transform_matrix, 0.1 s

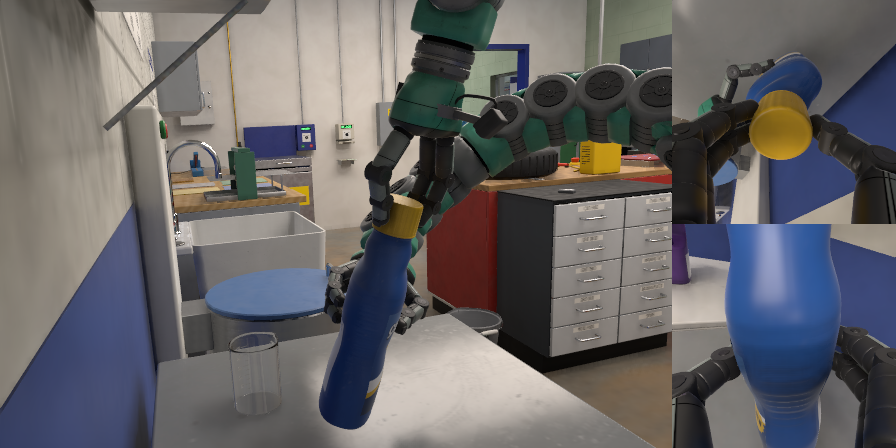R 704 -80 164, 22 95 -21, 94 -15 30, 56, tips 0 -36 144, 12 38 147, -12 36 147. L 670 -56 291, 28 -12 -95, 69 72 11, 40, tips 0 28 144, 12 -29 146, -12 -29 146. Camera 737 493 384, 0 -98 -18, -100 0 -5
right matrix: -0.254 0.942 0.220 0.704 0.260 -0.153 0.953 -0.080 0.931 0.299 -0.207 0.164; gripper: 0.056; thumb: 0.000 -0.036 0.144; index: 0.012 0.038 0.147; middle: -0.012 0.036 0.147
left matrix: -0.669 0.688 0.283 0.670 0.686 0.717 -0.122 -0.056 -0.287 0.113 -0.951 0.291; gripper: 0.040; thumb: 0.000 0.028 0.144; index: 0.012 -0.029 0.146; middle: -0.012 -0.029 0.146

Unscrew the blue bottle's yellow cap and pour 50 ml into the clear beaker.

right matrix: -0.253 0.937 0.242 0.704 0.259 -0.176 0.950 -0.081 0.932 0.303 -0.198 0.165; gripper: 0.041; thumb: 0.000 -0.001 0.132; index: 0.012 0.006 0.138; middle: -0.012 0.005 0.137
left matrix: -0.918 0.279 0.284 0.669 0.253 0.959 -0.124 -0.056 -0.307 -0.042 -0.951 0.292; gripper: 0.025; thumb: 0.000 -0.006 0.130; index: 0.012 -0.002 0.137; middle: -0.012 -0.001 0.137
